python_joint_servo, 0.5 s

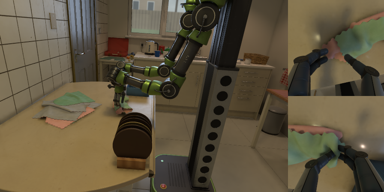R joints 6 14 81 39 -108 76, 532 -200 811, 0 0 -100, 27 -96 0, 0, tips 0 -7 146, 12 10 147, -12 9 147. L joints -14 12 88 45 -99 96, 502 22 849, -3 -8 -100, -28 -96 8, 40, tips 0 30 145, 12 -28 146, -12 -28 146. Torso joints 656. Base. Camera 305 1119 1342, 3 -93 -36, -100 -6 6
right.servo_j([0.102, 0.245, 1.410, 0.680, -1.877, 1.328])
right.gripper.move(0.000)
right.move_thumb(0.000, -0.007, 0.146)
right.move_index(0.012, 0.010, 0.147)
right.move_middle(-0.012, 0.009, 0.147)
left.servo_j([-0.250, 0.216, 1.543, 0.791, -1.734, 1.680])
left.gripper.move(0.040)
left.move_thumb(0.000, 0.030, 0.145)
left.move_index(0.012, -0.028, 0.146)
left.move_middle(-0.012, -0.028, 0.146)
torso.move(0.656)
base.move(0.000, 0.000, 0.000)

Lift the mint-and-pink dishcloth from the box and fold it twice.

right.servo_j([0.101, 0.245, 1.410, 0.679, -1.877, 1.327])
right.move_thumb(0.000, 0.018, 0.132)
right.move_index(0.012, -0.008, 0.138)
right.move_middle(-0.012, -0.012, 0.137)
left.servo_j([-0.305, 0.255, 1.593, 0.703, -1.700, 1.846])
left.gripper.move(0.050)
left.move_thumb(0.000, 0.034, 0.145)
left.move_index(0.012, -0.033, 0.146)
left.move_middle(-0.012, -0.033, 0.146)
